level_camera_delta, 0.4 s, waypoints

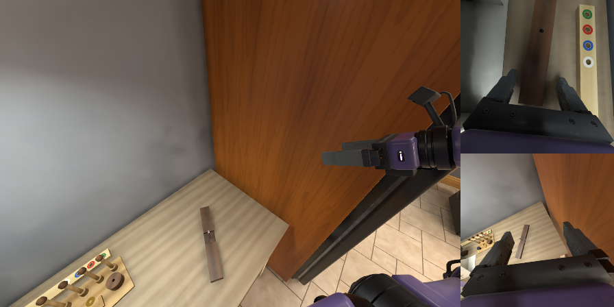R 259 228 285, -53 57 63, 82 15 56, 94. L -686 717 -95, -43 83 -36, -64 1 77, 76. Base. Camera 1565, 0 63 78, 100 0 0

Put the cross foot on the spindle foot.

R500500500 L474501476500500500500 B500500500
